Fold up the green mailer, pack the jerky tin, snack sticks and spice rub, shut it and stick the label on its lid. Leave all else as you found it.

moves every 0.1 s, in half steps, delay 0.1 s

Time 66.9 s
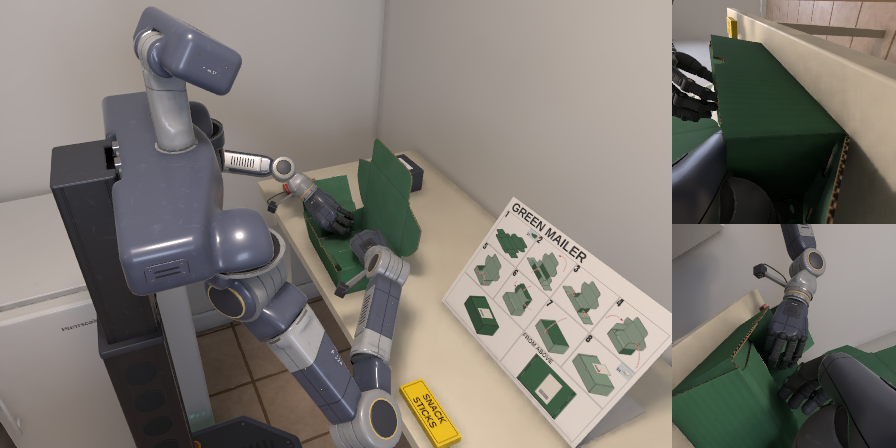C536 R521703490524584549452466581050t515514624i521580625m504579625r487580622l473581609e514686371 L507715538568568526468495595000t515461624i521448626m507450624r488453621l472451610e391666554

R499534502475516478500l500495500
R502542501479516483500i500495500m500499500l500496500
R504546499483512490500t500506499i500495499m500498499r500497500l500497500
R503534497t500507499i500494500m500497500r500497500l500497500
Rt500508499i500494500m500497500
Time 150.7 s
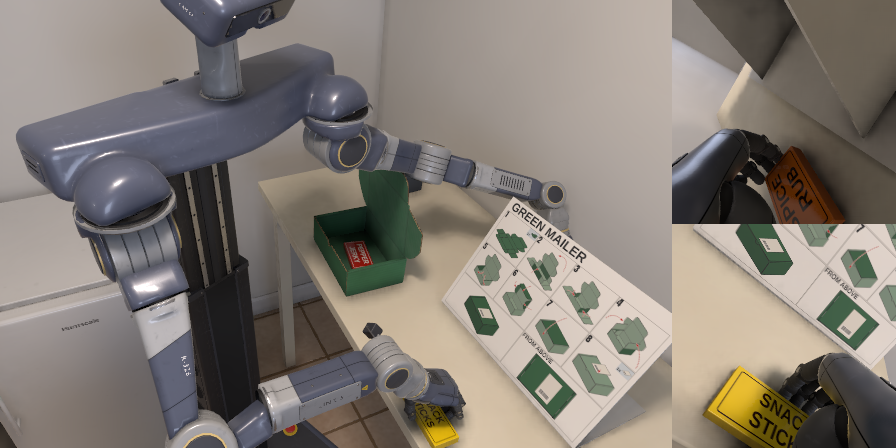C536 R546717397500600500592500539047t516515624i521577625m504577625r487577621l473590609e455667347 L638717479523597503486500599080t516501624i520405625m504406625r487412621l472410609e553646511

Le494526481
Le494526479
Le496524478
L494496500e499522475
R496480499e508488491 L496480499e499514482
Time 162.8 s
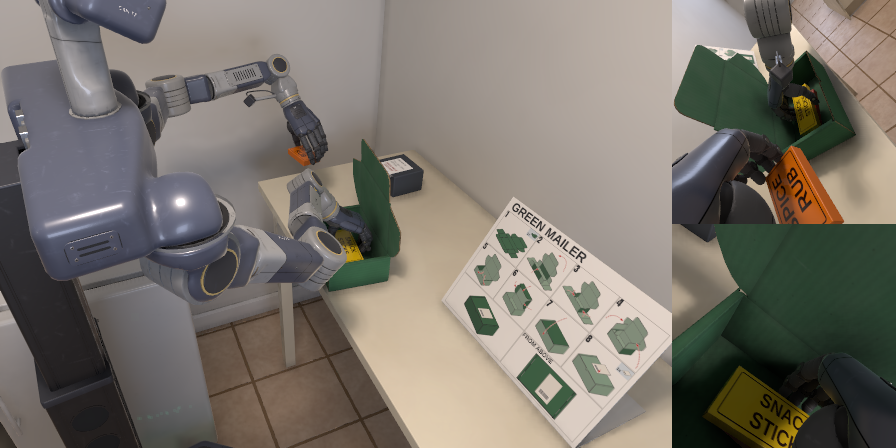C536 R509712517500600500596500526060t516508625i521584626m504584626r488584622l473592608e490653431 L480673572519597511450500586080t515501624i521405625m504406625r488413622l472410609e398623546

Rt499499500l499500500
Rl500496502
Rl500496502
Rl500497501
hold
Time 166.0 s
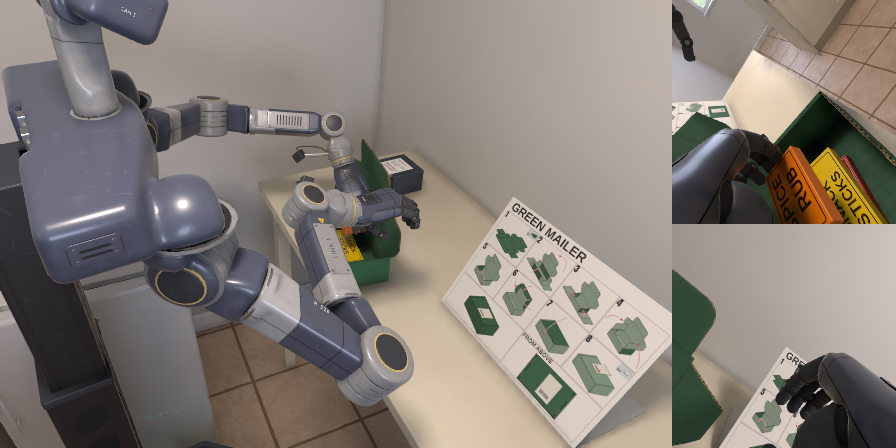C536 R531657463547585523577447537039t515520624i521574625m504574625r488574622l472576609e513653372 L512690517521598505478500597080t516501624i521405625m504406626r487413622l472410609e422632539

R496498501
hold
Lt499481500
R500502500
hold
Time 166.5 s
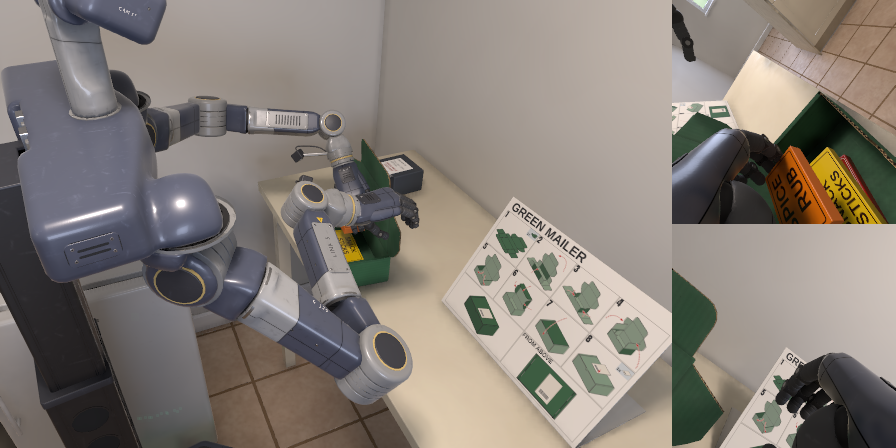C536 R531657463547585523577447537039t515520624i521574625m504574625r488574622l472576609e513653372 L511690517522597505477500597080t515501624i521405625m504406626r487413622l472410609e421632540

hold
R498498499
hold
L497508497
L497536497
L495562497
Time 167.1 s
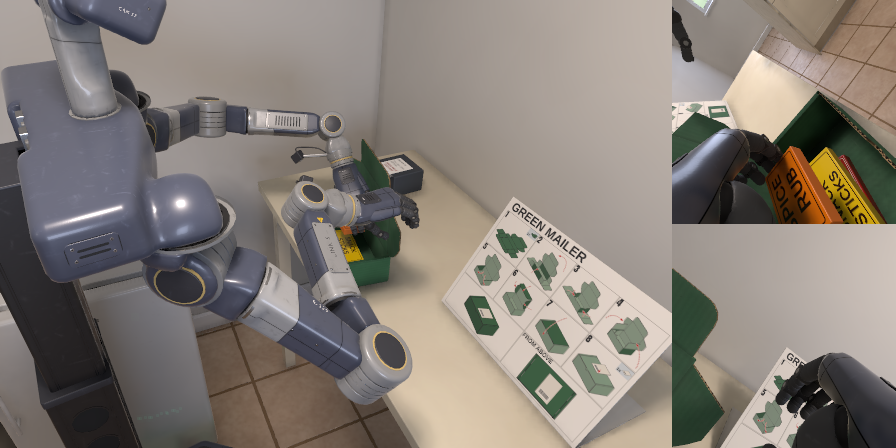C536 R531657463547585523577447537039t515520624i521574625m504574625r488574622l472576609e513653372 L511692517522597505478500597080t515501624i521406625m504406626r487413622l472410609e421633539

L495568495
L495560497e504528486
L497542497e505516490
L497526497t500487501i499508501m500504500e506512492
Lt500497500i500502500m500501500e505504496
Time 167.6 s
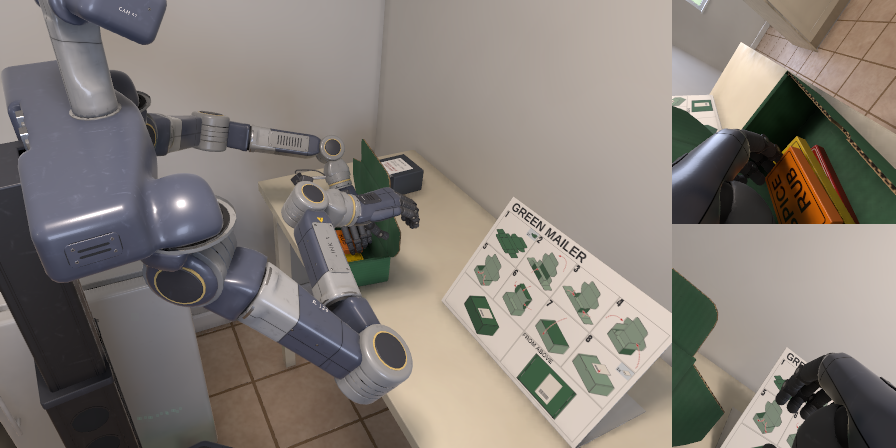C536 R531657464547585523577447537039t515520624i521574625m504574625r488574622l472576609e513653372 L510707516522598505477500597080t515501624i521406625m504406626r487413622l472410609e422641536

L498502499t500501500i500499500m500499500r500499500l500499500
Lt500502500i500497500m500497500r500497500
Lt500503500i500496500m500496500r500495500l500498499
Lt500505500i500495500m500495500r500492500l500494498
Lt500508500i500495501m500492500r501485499l500489495
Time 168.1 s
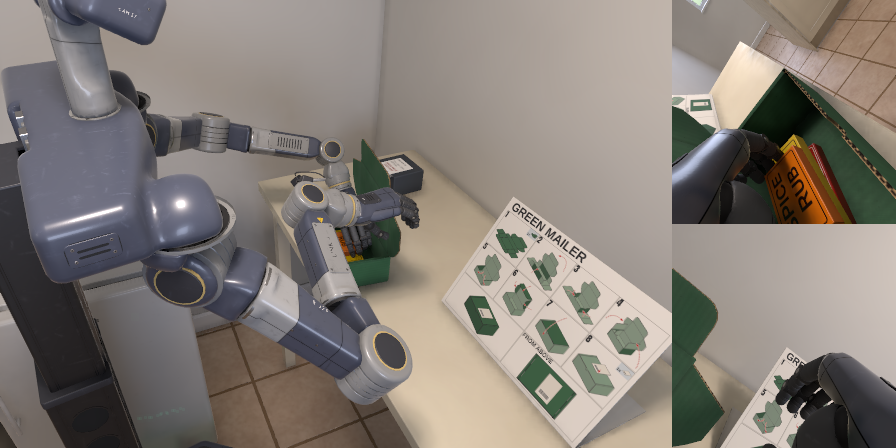C536 R531657463547585523577447537039t515520624i521574625m504574625r488574622l472576609e513653372 L510708516522597505477500597088t515504624i521401625m504403626r487409622l472409608e422641536

Lr501489500l500489495
Lt500503500i500497500r500491500
hold
Li500499500
hold
hold
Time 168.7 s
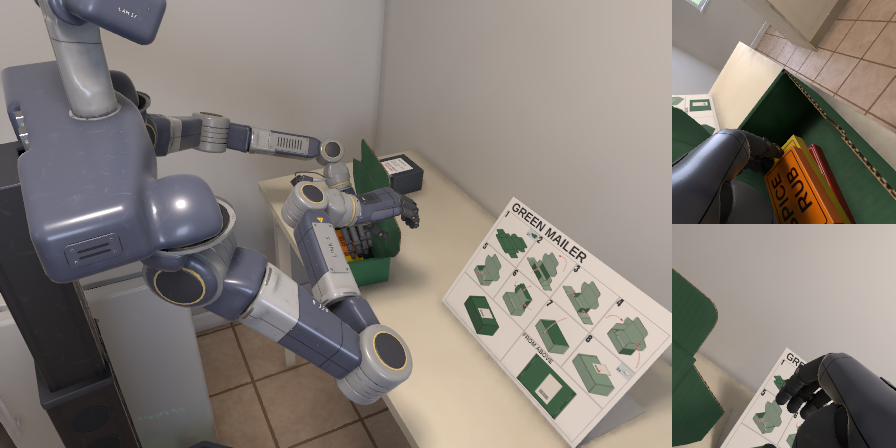C536 R531657463547585523577447537039t515520624i521574625m504574625r488574622l472576609e513653372 L510708516522597505477500597096t515511623i521396625m504396626r487395622l472397603e422641536

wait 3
L497498497
hold
L498498499
hold
hold
L498458499t500496501i500501501m500501500r500501500l500501501
L495422504t500488501i500510501m500509500r500509500l501507504
L478416525499498498500t500485501i500512501m500511500r500511500l501509504e476462524
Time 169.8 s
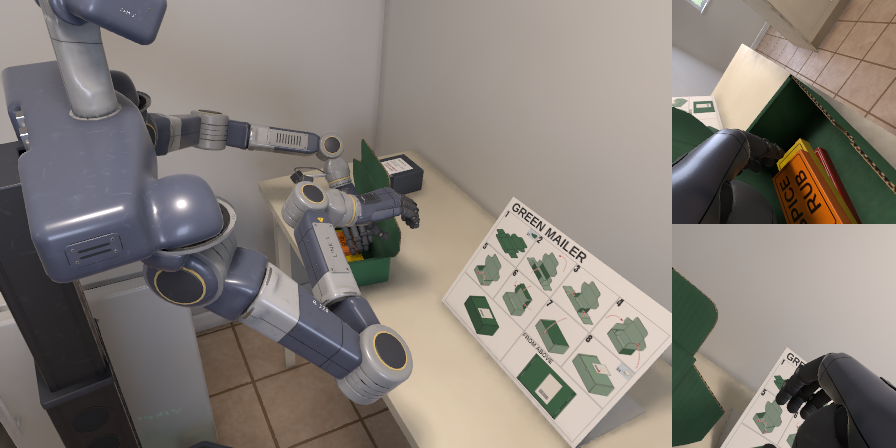C536 R531657464547585523577447537039t515520624i521574625m504574625r488574622l472576609e513653372 L510702516522597505477500597096t515509624i521397625m504396626r487395622l472397603e421640537

L459432547497498497500t500488500i500511500m500511500r500511500e461470524
L445456568495498495500t500490500i500509499m500511500r500511500l500507503e449486519
L436480581495500495500t500488500i500510500m500511500r500511500l500511502e447498511
L434500588495500495500t500487500i500511500m500512500r500511500l500518502e452506506
L438510580495498495500t500489500i500512500m500512500r500512500l500514501e461508503
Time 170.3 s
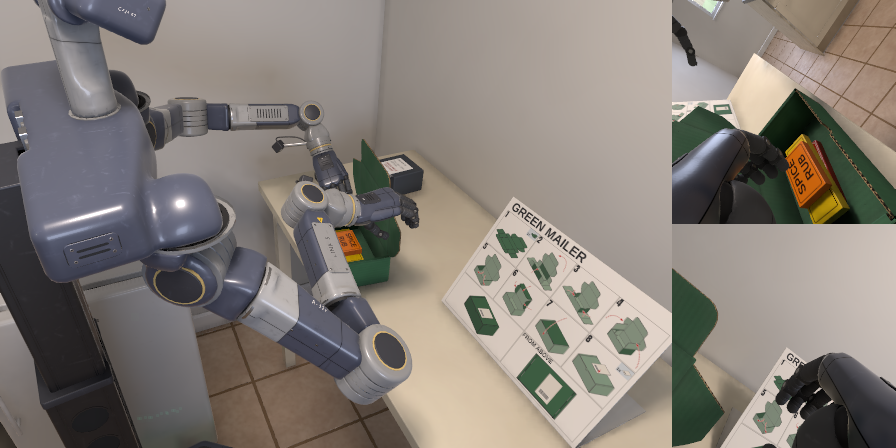C536 R531657464547585523577447537039t515520624i521574625m504574625r488574622l472576609e513653372 L497690533526597502476504597059t515489625i521415626m504414626r487414622l473413609e409634542

L461510546t500501500i500500499m500501500r500506500l500503500
L487502512498500501500t501490498i500505499m500503499r500506500l500501500
Lt500499500i500504500m500504500r500503500l500502500
L501498496t500497500i500505501r500504500
Li500501500m500502500
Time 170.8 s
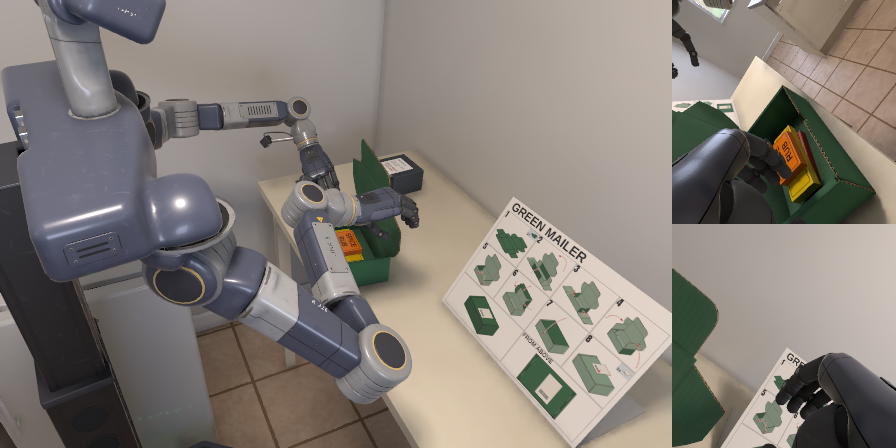C536 R531657464547585523577447537039t515520624i521574625m504574625r488574622l472576609e513653372 L491691542527596499476507597040t515479624i521425625m504424625r487424622l473423609e403635542

Lt501484497i500507499m500503499
Lt500499500i500501500m500501500e505508496
Lt500502500e505526490
Le508536485
Le510538483
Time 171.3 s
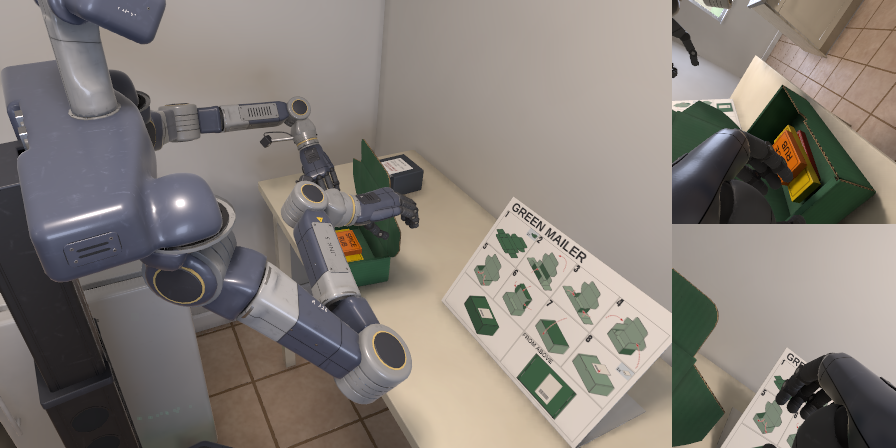C536 R531657464547585523577447537039t515520624i521574625m504574625r488574622l472576609e513653372 L491691542527596500476507597036t515477624i521427626m504426625r487426622l473424609e403638542

Le512538482
Le512532484
hold
hold
hold
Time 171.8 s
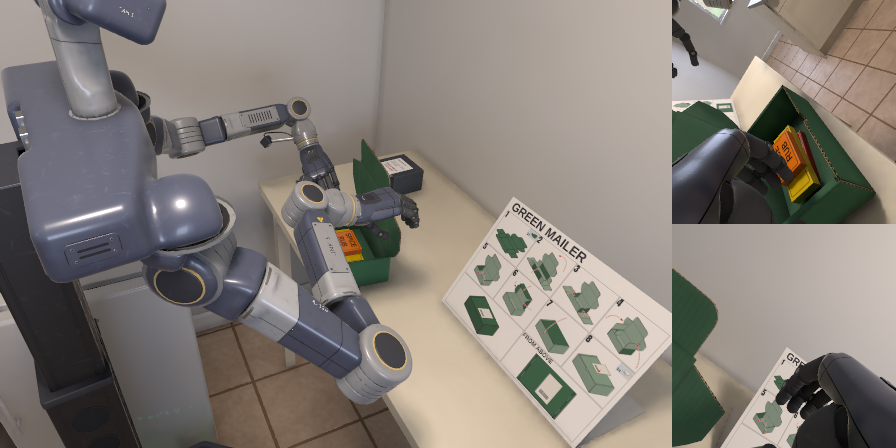C536 R531657464547585523577447537039t515520624i521574625m504574625r488574622l472576609e513653372 L491691542527596499476507597038t515480624i521427626m504426626r487426622l473424609e405646538

L503516497
L510532497
L512540497
L511538495
L511538495
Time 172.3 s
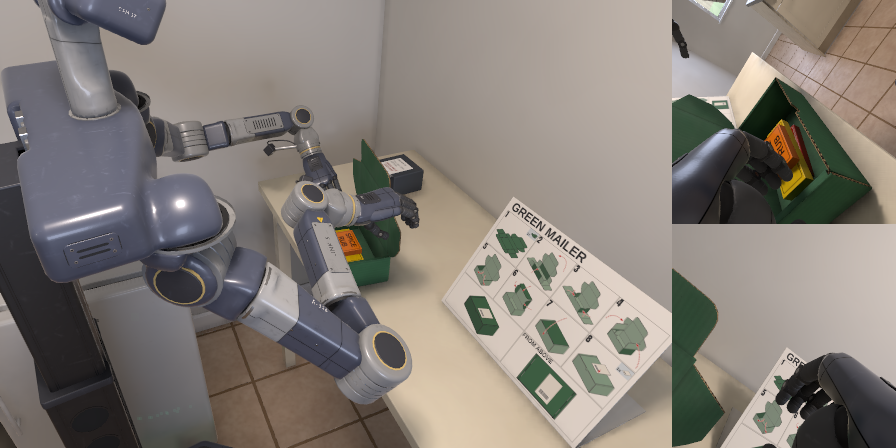C536 R531657464547585523577447537039t515520624i521574625m504574625r488574622l472576609e513653372 L493698541527596499476507597038t515480624i521427626m504426626r487426622l473424609e407648536

L510536497
L505522496
hold
hold
Lt500496500i500505500m500505500r500505500l500503500
Li500506500r500506500l500504500
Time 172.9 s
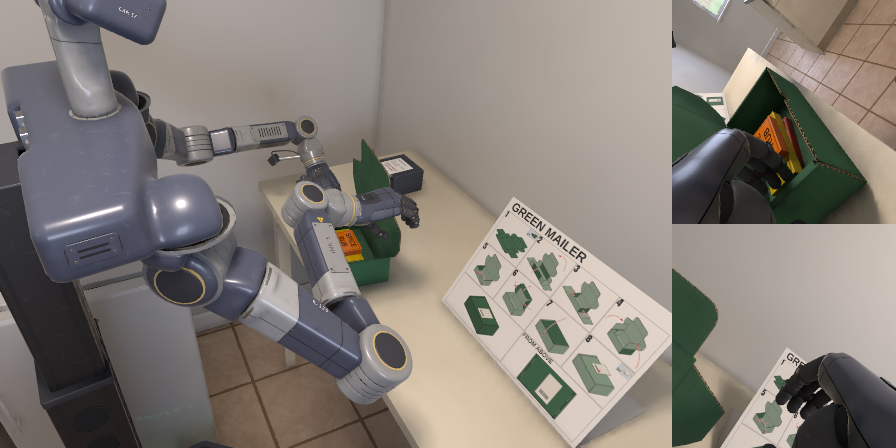C536 R531657464547585523577447537039t515520624i521574625m504574625r488574622l472576609e513653372 L495705541527596500476507597038t515480624i521427626m504426626r487426622l473424609e411650535

Lt500496500i500506500m500506500r500506500l500504500
Lt500496500i500506500m500506500r500506500l500504500
Li500506500m500506500r500506500l500505500
Lt500496500i500506500m500506500r500506500l500505500
Lt500496500i500506499m500506499r500506500l500505500
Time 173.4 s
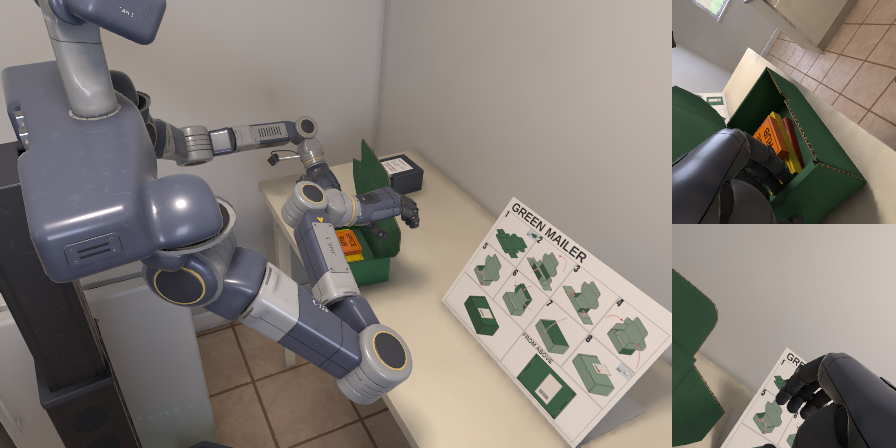C536 R531657464547585523577447537039t515520624i521574625m504574625r488574622l472576609e513653372 L495705541527596500476507597024t515474624i521435626m504435626r487435622l472430610e411650535

Lt500496500i500506500m500506500r500506500l500506500
Lt500496500i500506500m500505500r500506500l500506500
Lt500496500i500505500m500505500r500506499l500506500
Lt500496500i500506500m500505500r500506499l500506500
Lt500495500i500506500m500505500r500505500l500506500
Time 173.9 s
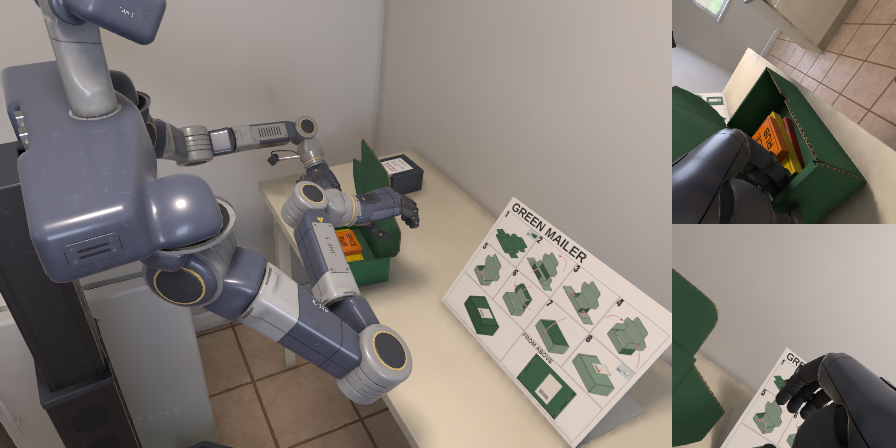C536 R531657464547585523577447537039t515520624i521574625m504574625r488574622l472576609e513653372 L495705541527596500476507597010t515469624i521444626m504443625r487444622l472439610e411650535

Lt500499500i500502500m500501500r500501500l500507500
Lt501487496i499507497m500502498r501503499l500506500
Lt503474489i499513493m500505496r501505498
Lt504466484i499518491m500508495r501506498
R499494502 Lt504468485r501506497
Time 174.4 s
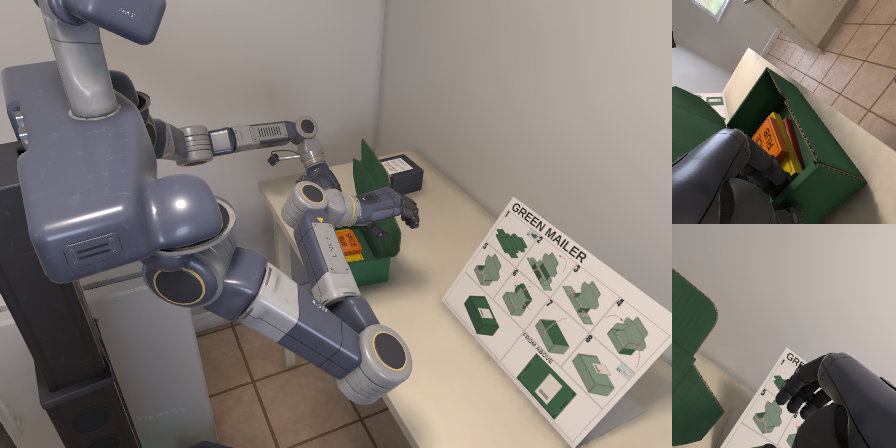C536 R531657463547585523577447537039t515520624i521574625m504574625r488574622l472576609e513653372 L495705541527596500476507597005t515466624i521447626m504446625r487446622l472448610e411650535

R501468527501496498500 L503498495500496500500i499519491m501509496r501507497l500502500
R503442553501494498500 L509496493500492500500
R495432570501494498500e528454582 L511496495500492500500i502520491r501505498
R486434575501494498500e522450585 L509498495500492500500t502469485i497519491
R478438577501496498500e513452590 L509498495500490500500
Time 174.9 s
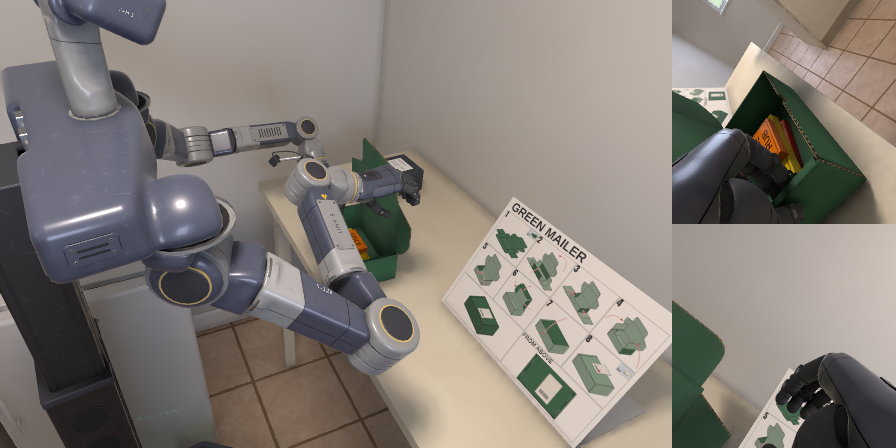C536 R532647474548584525575446539039t515520624i521574625m504574625r488574622l472576609e517647384 L497705541526596501472507596004t517465624i523447626m504447625r487448622l472450610e411651534

R474446578501498498500e502456593 L509498493500490500500
R474460584e490460595 L509498493499492498500
R480472591502502499500e480464591 L510498493499492498500
R492486596500504500500e474470584 L510498493500492500500
R507496596501506502500e469472580 L510498493500492500500
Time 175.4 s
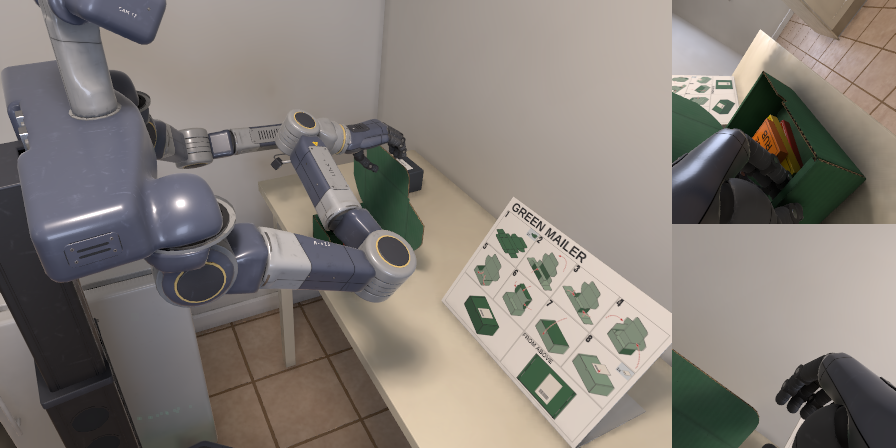C536 R526634498548584526574445540039t515520624i521574625m504574625r488574622l472576609e517635410 L499705540527596503465507593004t517465624i522446626m505447625r488447622l472451610e410652534

R521506594501506502500e466476570 L510498493500492500500
R526510584501506502500e465478560 L509498493500492500500
R520508548 L506498492
R508502512 Lt501469486
hold
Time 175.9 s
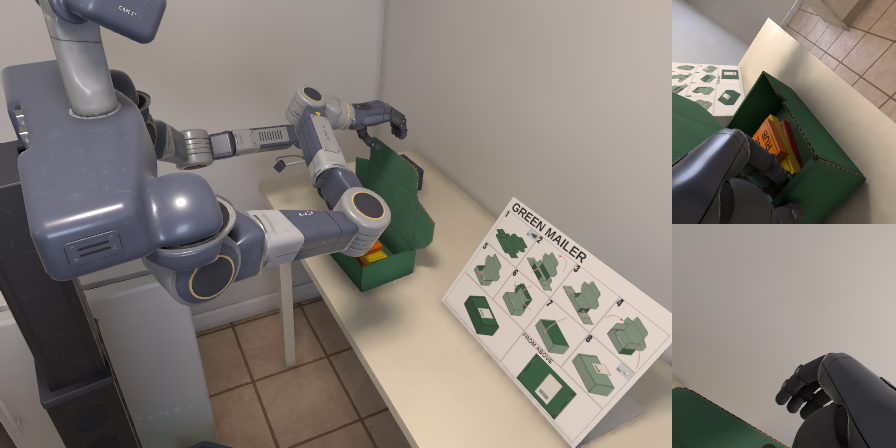C536 R530636521547585522577448536039t515520624i521574625m504574625r488574622l472576609e508629427 L502705539526596504459507591004t517465624i521446626m505447625r488447622l472451610e411652533

L499498496
hold
hold
hold
hold
hold
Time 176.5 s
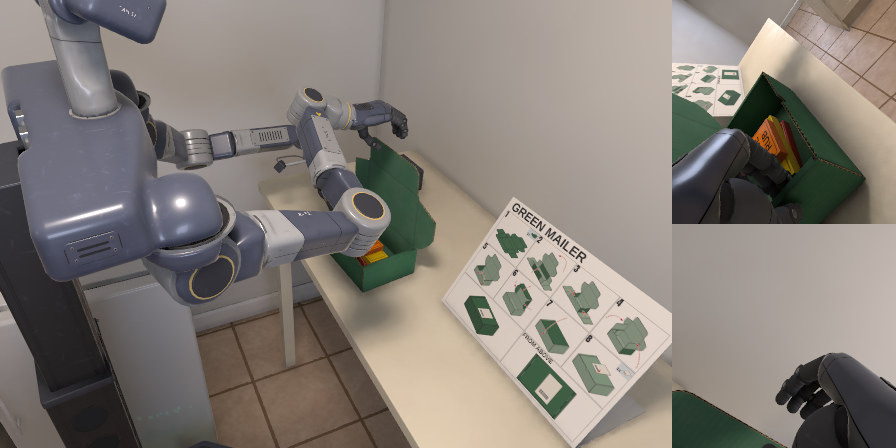C536 R530636521548585523577447536039t515520624i521574625m504574625r488574622l472576609e508629427 L502705539526596504459507591004t517465624i521446626m504447625r488447622l472451610e411652533

R505514496 Lt500472488i498518492m500507497
R511528501 L499498498500504500500t499474489i498517493
R513536502 L499498498500506500500t499475490i498516493m500506497
R511536503 L499498498500504500500t499477490
R511534503 L499498496502504499500t499477491i500516493
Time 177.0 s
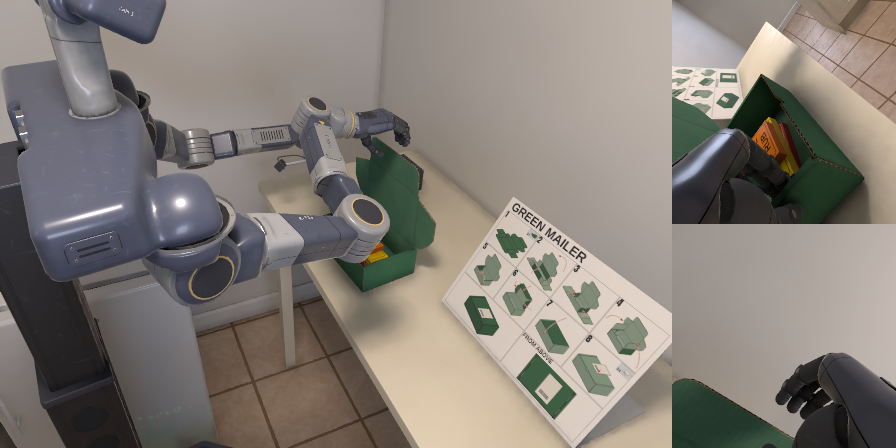C536 R532642522548585523577447536039t515520624i521574625m504574625r488574622l472576609e508632426 L502705539526596503462507592004t516465624i519446626m504446625r488448622l472451610e412652533

R511530503 L499498496502504499500t499478491
R506518500 L499498496500504500500t499478492i501515494
hold
Lt499479492m500505498
Rt500503500i500496500m500496500r500495500l500495500 Lr500503498
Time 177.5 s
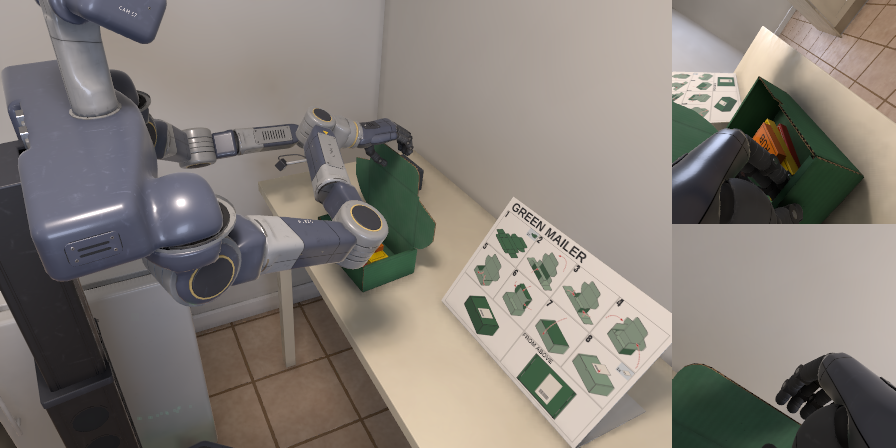C536 R534647523548585523577447536039t515520624i521574625m504574625r488574622l472576609e508634426 L502705539527596503464507593004t516465624i522446626m504447625r488448622l472451610e413651533

Rt500504500m500495500l500494500 Li498514494
Rt500504500i500495500r500495500
Rt500504500i500495500m500495500r500495500l500495500
Rt500503500i500495500m500495500r500495500l500495500
Rt500504500i500495500m500495500r500495500l500495500
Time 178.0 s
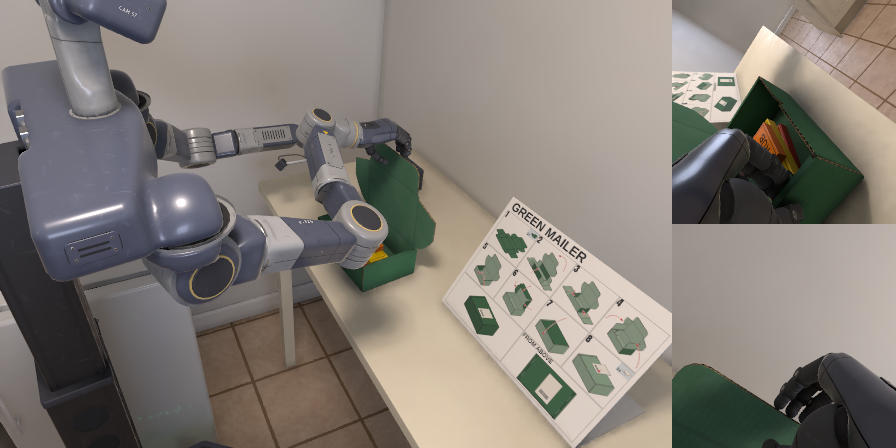C536 R534647523548585523577447536028t515525624i521567625m504567625r488567622l472569609e508634425 L502705539527596503464507593004t517465624i523446626m504447625r487448621l472451610e413651533

Rt500504500i500495500m500495500r500494500l500495500
Rt500504500i500495500m500495500r500494500l500495500
Rt500504500i500495500m500495500r500494500l501495500
Rt500504500i500495500m500495500r500494500l501495500 Lt497479492i497515494r501502499
Rt500504500i500495500m500495500r500494499l500495500
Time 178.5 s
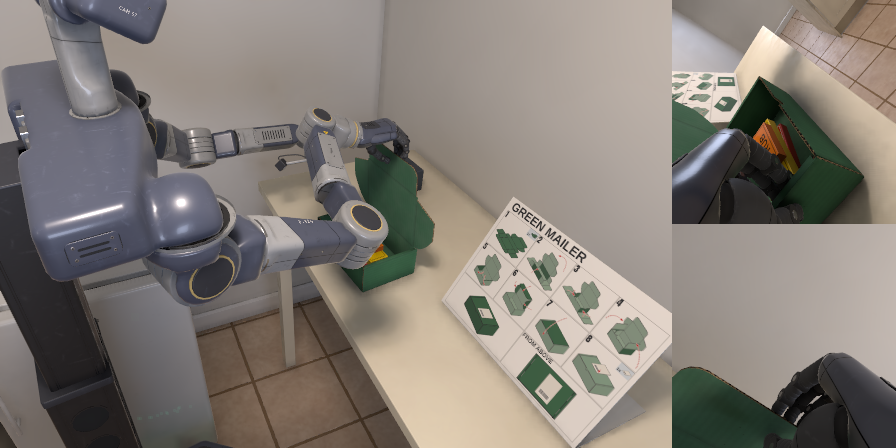C536 R534647523548585523577447536015t515530624i521560625m504560625r488559622l472561609e508634425 L502705539527596503464507593004t516465624i523446626m504447625r487448621l472451610e413651533

Rt500504500i500495500m500495500r500494499l500495500
Rt500504500i500495500m500495500r500494499l500495500
Rt499504500i500495500m500495500r500499500l500495500
Rt500504499i500498499m500500499r500499500l500496500
Rt501512495i500495497m500499498r501497499
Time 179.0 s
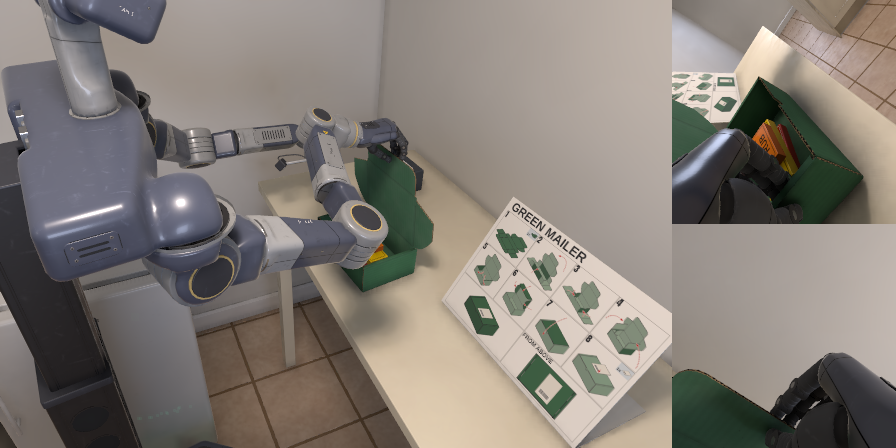C536 R534647523548585523577447536003t515534625i521553626m504553626r487555622l472554609e508634426 L502705539526596503464507593004t516465624i521446626m503447625r488448621l472451610e413651533

Rt502520492i499492496m500497497r501496498
Rt502520492i499491496m500495498r501495498
Rm500494498l500499500
R501498498504502493500t502519493i500490496 L499504496
R501500498508502485500l500498500 L499508496
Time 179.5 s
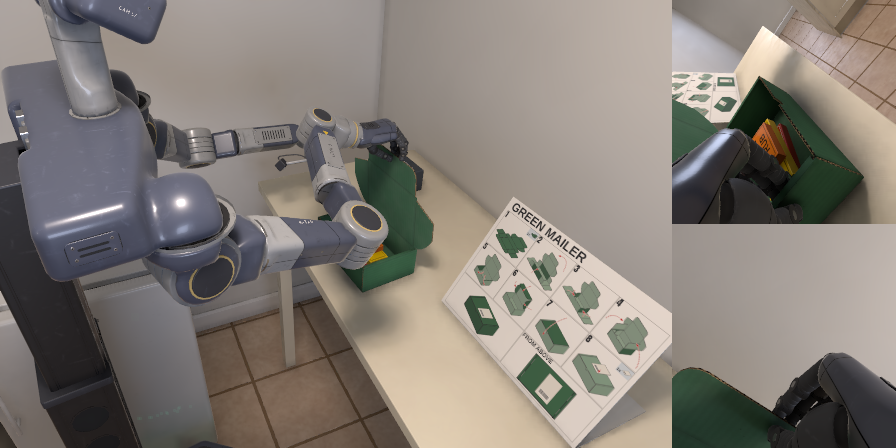C536 R535647523548585523576447536000t515537623i520551624m504553625r488555622l472552609e508635425 L502705539527596503464507593004t516465624i521446626m503447625r488448621l472451610e413651533

R492506494510500478500e502510493
R483512490513500471500m501494497r500494497
R476516488513500473500
R471522485511500480500
R469532486509500481500
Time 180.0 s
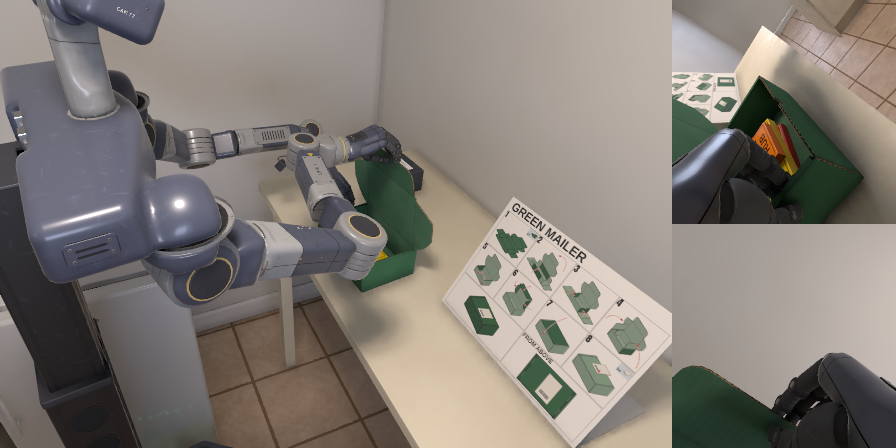C536 R531648521565569531562428530000t515538623i522552625m504553625r487555622l472550609e508638423 L502705539527596503464507593004t515465624i521446626m503447625r488448621l472451610e413651533

R471544487509502481500
R476556490510502483500t502519492m500494497r501495498 Lt497479492i499515493r500501499
R483568492510500483500
R491568496511498480500e482528501
R496564499510498478500r501498499
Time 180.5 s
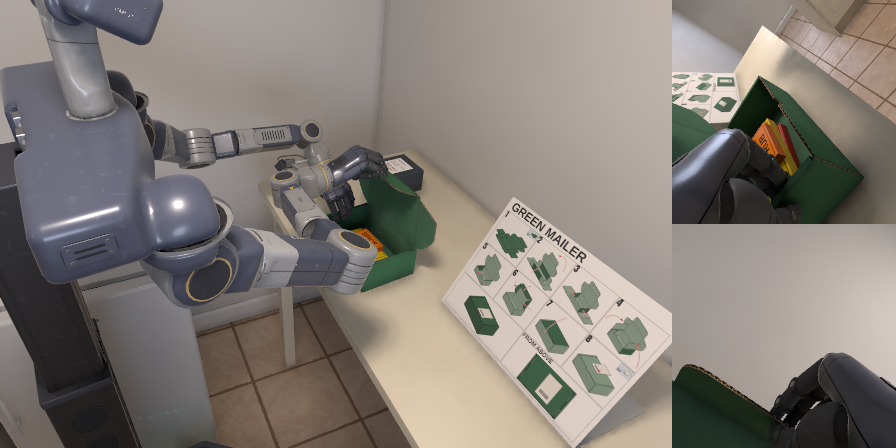C536 R525658518578552536547414522000t515540623i522552625m503553625r487553621l472549609e505646422 L502705539527596503464507593004t515465624i520446626m503447625r488447621l472451610e413651533

R501560504511500480500
R508560506510500483500t503520492m501495498r500500501
R515560510506498486500i499491496r500501501
R522558512505498488500r500499500
R527552513504500491500r501497499
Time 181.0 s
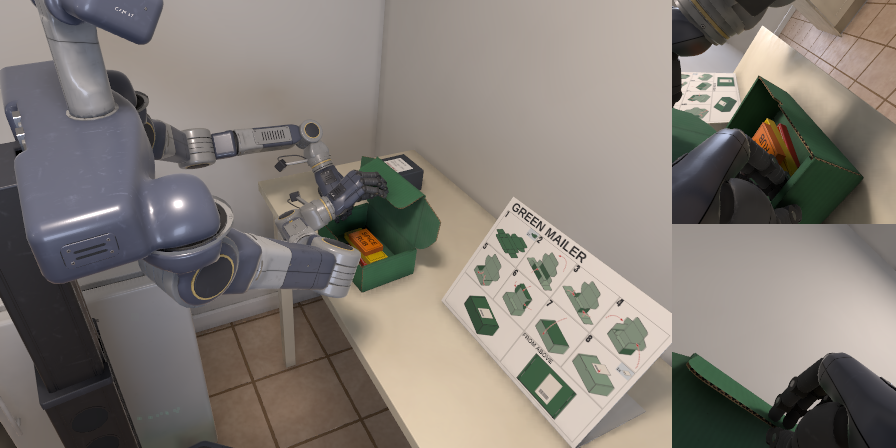C536 R528670519586531540528405513005t515536624i522554625m503557625r487553622l472550609e498652424 L502705539527596503464507593004t515465624i520446626m503447625r488447621l472451610e413651533

R527542513502500493500i498486495m501490497
R517530508 Lt498479492r500501500
R509510502501500502500t501509496i498491497
Rt501504498i499492497m500497499r499500500l500501500
Rt502506498m500497499l500503500 L499506498
